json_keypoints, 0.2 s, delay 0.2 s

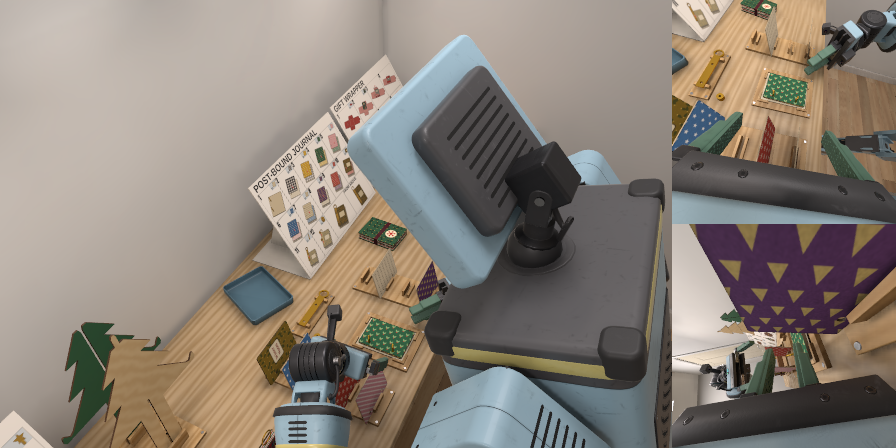R 314 -221 56, 68 71 -20, -8 -21 -97, 26. L 366 -14 130, 0 -70 -71, -100 0 1, 110. Base. Camera 21 598 1056, 40 -66 -64, -89 -46 -7
{"right": {"points": [233.2, -306.4, 80.1, 316.1, -216.7, 78.0, 312.6, -226.3, 33.1]}, "left": {"points": [366.8, 69.5, 216.2, 301.4, -14.6, 130.9, 431.4, -14.4, 130.0]}, "base": [0.0, 0.0, 0.000]}

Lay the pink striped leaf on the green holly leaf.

{"right": {"points": [246.2, -315.5, 117.1, 300.5, -206.3, 108.8, 309.8, -223.8, 67.3]}, "left": {"points": [366.9, 69.4, 216.1, 301.5, -14.6, 130.8, 431.5, -14.4, 129.9]}, "base": [0.1, -0.1, 0.000]}
